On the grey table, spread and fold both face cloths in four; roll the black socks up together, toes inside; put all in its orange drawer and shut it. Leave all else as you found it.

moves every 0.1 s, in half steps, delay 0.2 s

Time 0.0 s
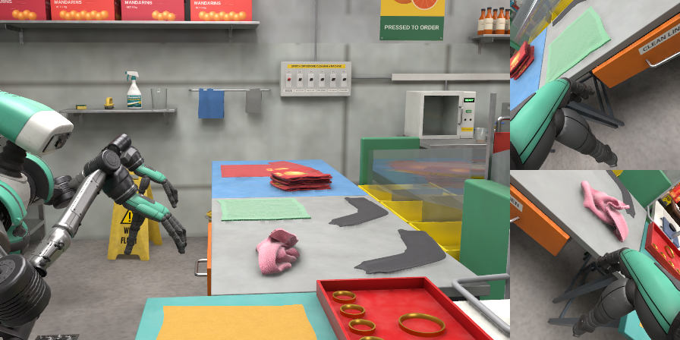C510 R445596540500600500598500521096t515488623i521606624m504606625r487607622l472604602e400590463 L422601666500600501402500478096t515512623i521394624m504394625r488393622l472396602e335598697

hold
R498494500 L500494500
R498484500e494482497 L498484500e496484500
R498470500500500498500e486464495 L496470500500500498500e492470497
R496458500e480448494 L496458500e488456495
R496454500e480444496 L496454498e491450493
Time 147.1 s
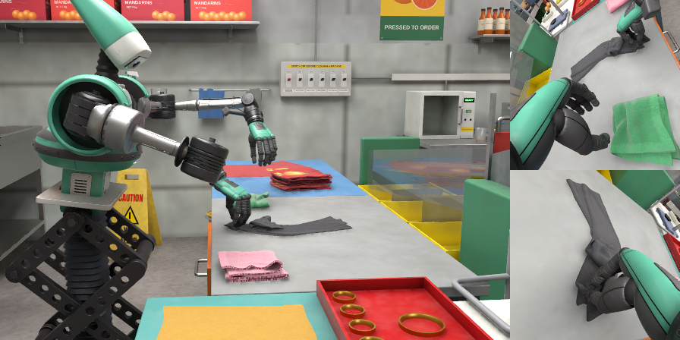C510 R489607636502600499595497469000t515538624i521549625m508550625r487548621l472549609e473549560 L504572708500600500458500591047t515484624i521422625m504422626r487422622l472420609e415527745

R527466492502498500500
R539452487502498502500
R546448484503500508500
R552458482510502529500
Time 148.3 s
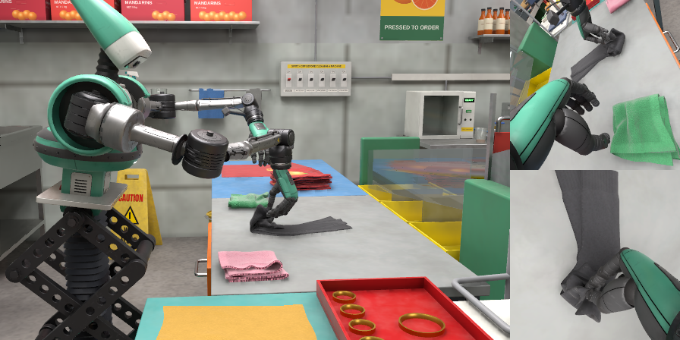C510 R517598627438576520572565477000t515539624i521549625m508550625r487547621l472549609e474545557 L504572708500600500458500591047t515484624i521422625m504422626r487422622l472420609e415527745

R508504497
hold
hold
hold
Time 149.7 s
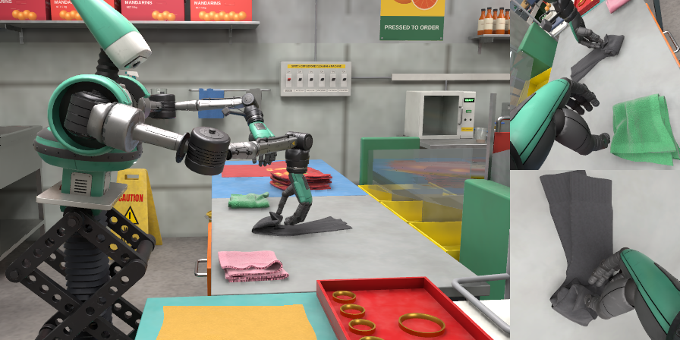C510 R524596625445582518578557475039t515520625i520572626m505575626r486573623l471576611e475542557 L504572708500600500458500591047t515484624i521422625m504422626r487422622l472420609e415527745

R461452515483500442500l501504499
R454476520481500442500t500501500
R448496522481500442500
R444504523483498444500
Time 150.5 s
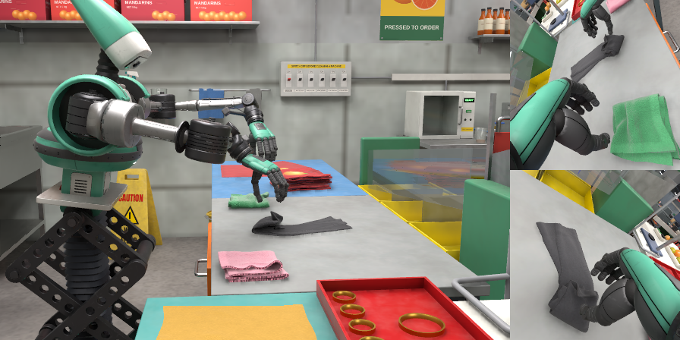C510 R511587630519598494593480470050t515514624i521579625m504579625r487579622l472582609e476537556 L504572708500600500458500591047t515484624i521422625m504422626r487422622l472420609e415527745

hold
R500500500
hold
R498506500
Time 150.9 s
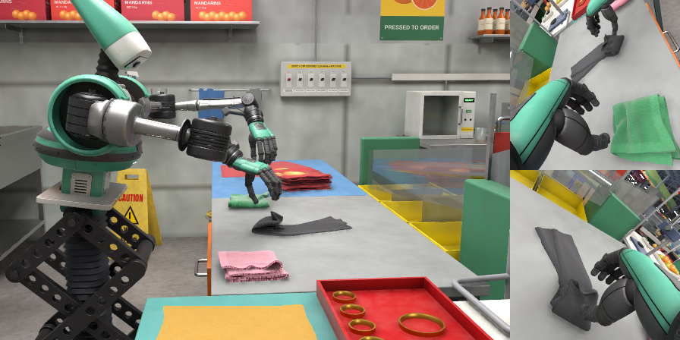C510 R509587630525597492592474471050t515514624i521579625m504579625r487579622l472582609e476537557 L504572708500600500458500591047t515484624i521422625m504422626r487422622l472420609e415527745

R499528494500502500500
R501550488498504500500
R501566484498504500500
R499566484500504500500
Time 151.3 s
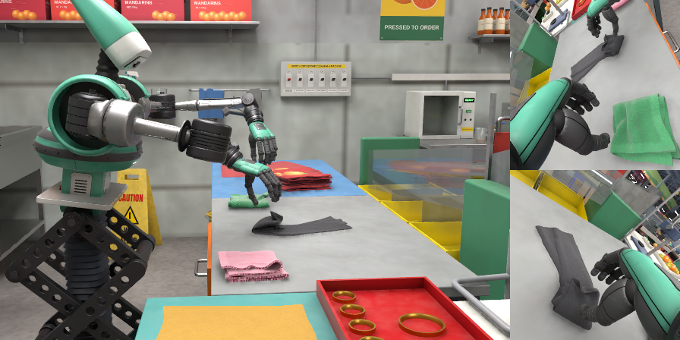C510 R509591630525597492592474470050t515514624i521579625m504579625r487579622l472582609e475540557 L504572708500600500458500591047t515484624i521422625m504422626r487422622l472420609e415527745

R499554488
R501536492500502500500
R500518496500502500500
R500508498
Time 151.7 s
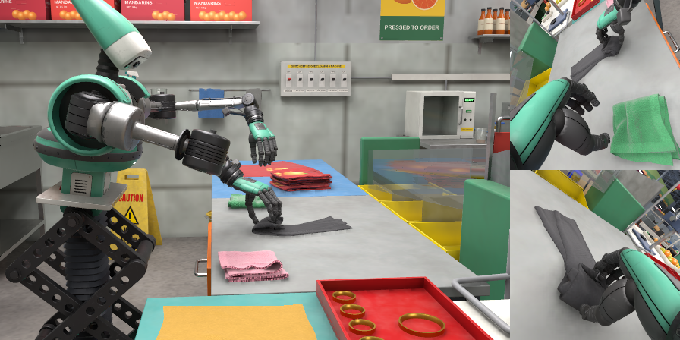C510 R510603627524597491591474468050t515514624i521579625m504579625r487579622l472582609e474545556 L504572708500600500458500591047t515484624i521422625m504422626r487422622l472420609e415527745

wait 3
R500502500
hold
R500504498
hold
hold
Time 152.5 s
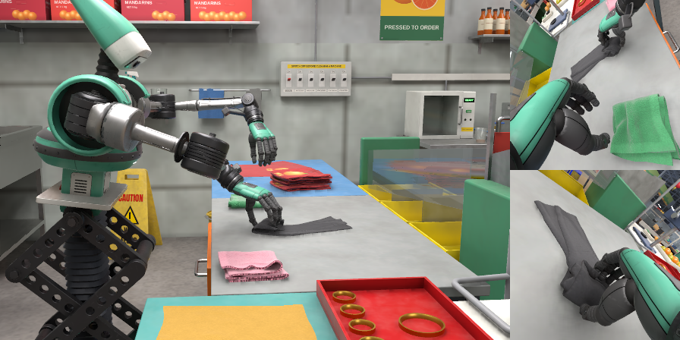C510 R510605626524597491591474467050t515514624i521579625m504579625r487579622l472582609e473546556 L504572708500600500458500591047t515484624i521422625m504422626r487422622l472420609e415527745

Rt499500500m500499500r500499500
R502504498t500505500i500495500m500495500r500495500l500495500
hold
R504504498i500495500m500495500r500495500l500495500
R504502498t500504500i500495500m500495500r500494500l500495500
R504502498t500504500i500495500m500495500r500494500l500495500
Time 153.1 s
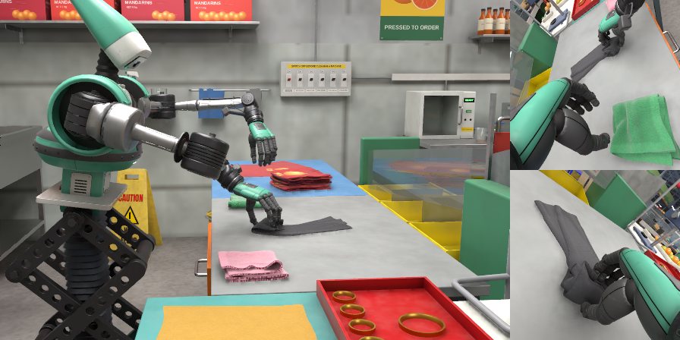C510 R510605626524597491591474467042t515518624i521575625m504575625r487575622l472577609e473546556 L504572708500600500458500591047t515484624i521422625m504422626r487422622l472420609e415527745

R504502496i500495500m500495500r500494500l500495500
R504502496t500504500i500495500m500495500r500494500l500495500
R504502498t500504500i500495500m500495500r500494500l500495500
R504502498t500504500i500495500m500495500r500494500l500495500
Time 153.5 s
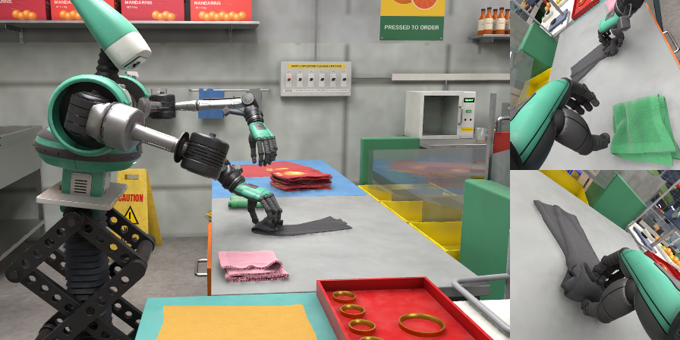C510 R511606626524597491591474467033t515522624i521570625m504569625r487567622l472571609e473546556 L504572708500600500458500591047t515484624i521422625m504422626r487422622l472420609e415527745

R504502498t500504500i500495500m500494500r500494500l500495500
R504502498t500504500i500494500m500494500r500494500l500495500
R504502498t500505500i500494500m500494500r500494500l500495500
Rt499505500i500494500m500494500r500494499l500495500
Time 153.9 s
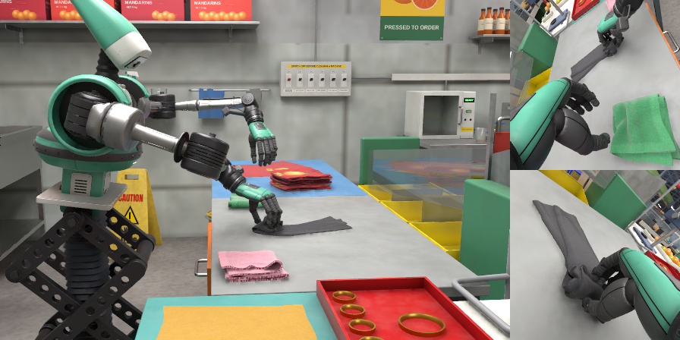C510 R512606626524597491591474467024t516526624i521565626m504564626r487560622l472565609e473546556 L504572708500600500458500591047t515484624i521422625m504422626r487422622l472420609e415527745

R502504498t499505500i500493499m500494499r500494499l500495500
R504504498t499506500i500493499m500493499r500494500l500495500
Rt500506499i500493499m500493499r500495500l500495500
R502504498t500507499i500494499r500494500l500495500
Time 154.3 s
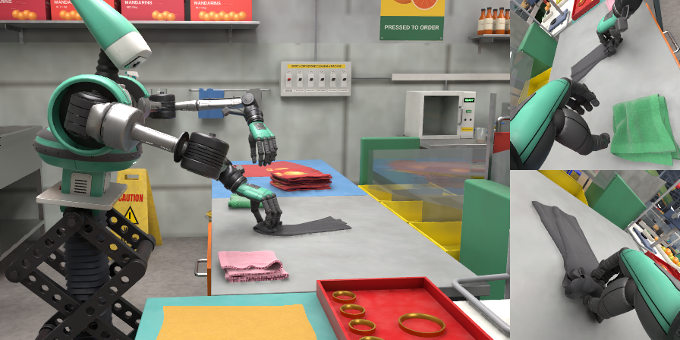C510 R512606625524597491591474467016t515529625i521560626m504559626r487554622l472559609e473546556 L504572708500600500458500591047t515484624i521422625m504422626r487422622l472420609e415527745

R502504498t500508499i500493499m501498499l500494500
R502504498t500503499i499495499m501498499r501498500
R502504498t501518494i499490496m501494497
R504504498t503532486i498482492m501489495l501498500
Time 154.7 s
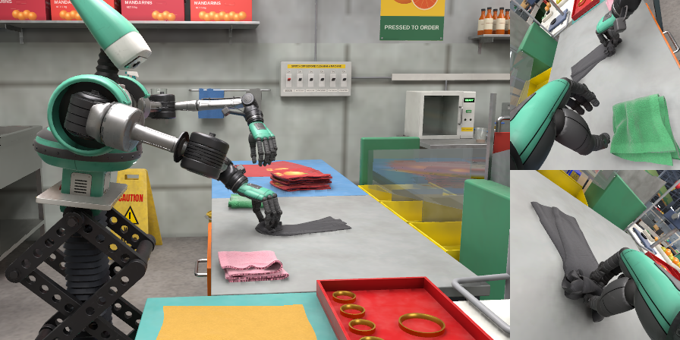C510 R513605625524597491591474467010t515531625i522556626m504556626r487549622l472552609e473546555 L504572708500600500458500591047t515484624i521422625m504422626r487422622l472420609e415527745

R504504498t505541479i498478489m501487494
Rt505539481
hold
Rr500499499
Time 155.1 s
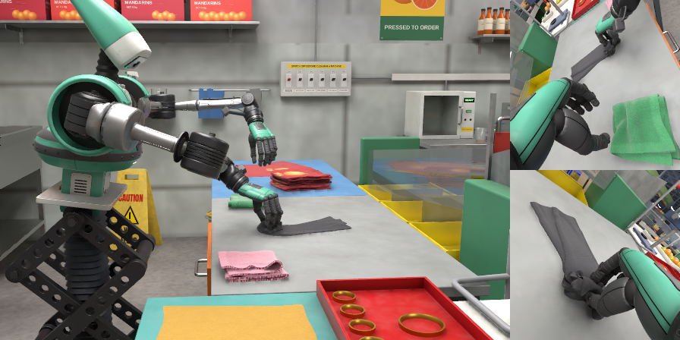C510 R514605625524597491591474467005t515535624i521555625m505555625r488549622l473550609e473546555 L504572708500600500458500591047t515484624i521422625m504422626r487422622l472420609e415527745

Rt505538480i498478489m499487494r500498499l500499500
hold
R494502498500500502500
R474496496501500506500i499477489
R453488492505500510500t505538480
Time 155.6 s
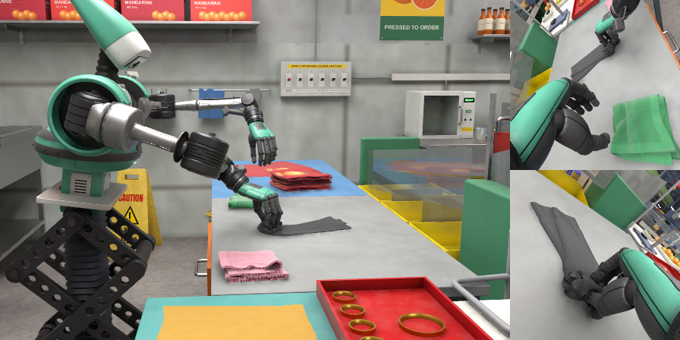C510 R514605625524597491591474467005t515535624i520555626m502554625r488548622l473549609e473546555 L504572708500600500458500591047t515484624i521422625m504422626r487422622l472420609e415527745

R434480493505500514500
R429474490505500516500t505539480e498496478
R426472492506500519500i498476489e498494478
R443474491510498527500m503488495
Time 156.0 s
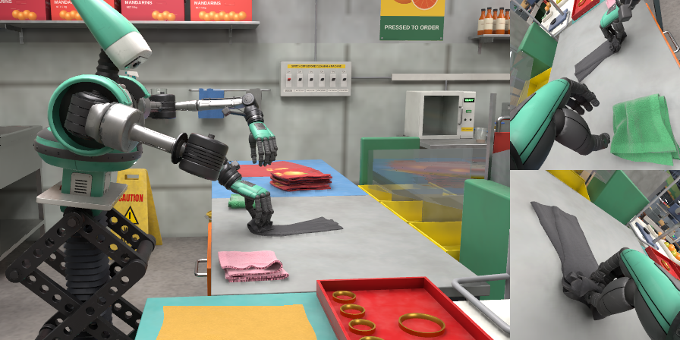C510 R505603624518598493592480466004t515535624i521555626m502554625r488548622l473549609e473546552 L504572708500600500458500591047t515484624i521422625m504422626r487422622l472420609e415527745

R472482494512492545500m503487495
R500488494513488559500i497476489m503487494
R518492496515486563500t505539480
R526494498517486564500m503486493
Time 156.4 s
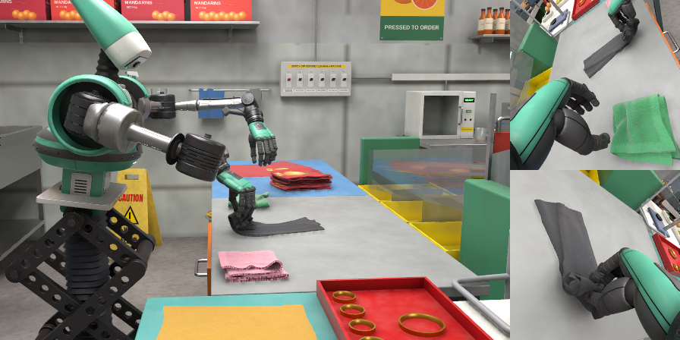C510 R493598623492600501595507470004t515536624i522555626m502554626r488548622l473549609e471545544 L504572708500600500458500591047t515484624i521422625m504422626r487422622l472420609e415527745

R528498500517486564500t505540479i497475488
R528502500517486566500
R532508501513484565500
R534514503509482561500
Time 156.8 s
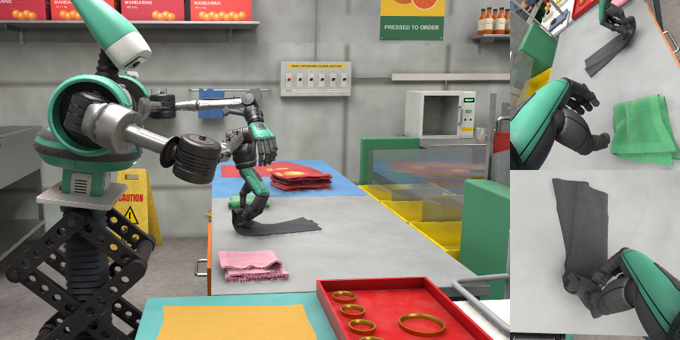C510 R496597623454588508586547481003t516535624i522554626m506553626r488548622l473549609e470546542 L504572708500600500458500591047t515484624i521422625m504422626r487422622l472420609e415527745

R534520503506482553500
R532524503504482547500
R526520502503486538500
R518516500500490528500
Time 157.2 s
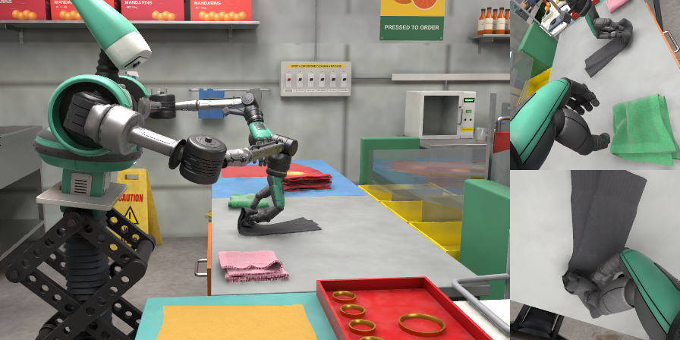C510 R501598623420559505559581495003t517535625i521553626m507552626r488548621l473549609e473547555 L504572708500600500458500591047t515484624i521422625m504422626r487422622l472420609e415527745

R514514499500492522500
R512510499500492518500
R508506499499496512500
hold
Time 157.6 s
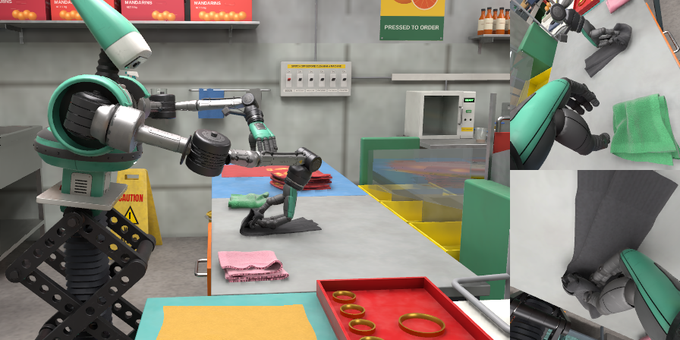C510 R506602623407537498537593501003t517535625i521553626m507552626r488547621l473549609e473545579 L504572708500600500458500591047t515484624i521422625m504422626r487422622l472420609e415527745

R500500498500500500500
hold
hold
R502498500500500498500t504541479i498477489
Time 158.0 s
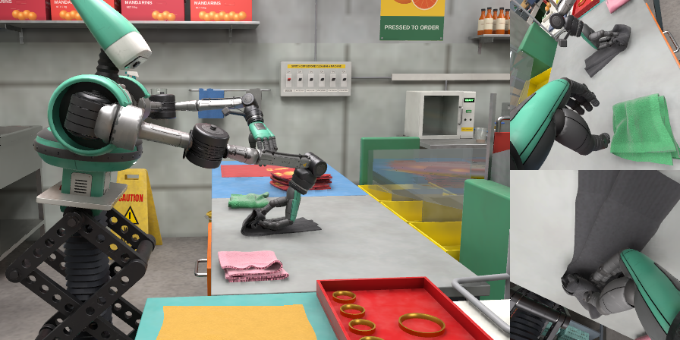C510 R506602623406534496534594502003t517534625i521553626m507552626r488547621l473549609e472544583 L504572708500600500458500591047t515484624i521422625m504422626r487422622l472420609e415527745

R506496500500500494500t502530487i499486494m498494496r499506501l498506501e507492483
R512494499499500488500t499505497i500509500m497511500r499521502l497515502e510488471
R514490499500500482500t498483500i500522500m498520500r500530501l499528500e511488459
R520484500502500474500t498476500i499522499m498524499r500522499e513488439
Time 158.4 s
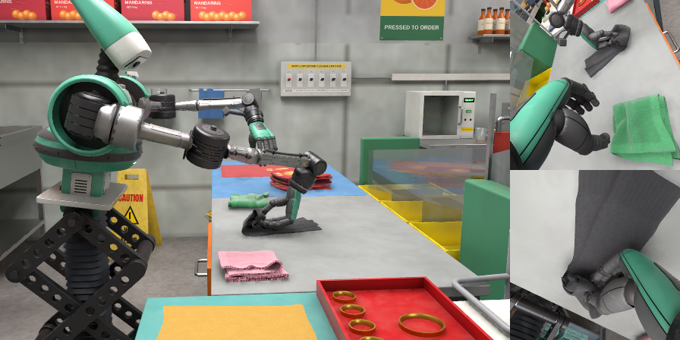C510 R507602623407536496536593502004t517534625i521553626m507552626r488548622l472550610e473543582 L504572708500600500458500591047t515484624i521422625m504422626r487422622l472420609e415527745

R522474500503498462500t499474500i498521498m498521499r501511498e514482423
R514462499502498454500t500489500i499509499m498517499r500506499l502508499e512478407
R502450500502500450500t500499500i500503500m499511499e504470402
R490448499502500446500m501500500r500503500
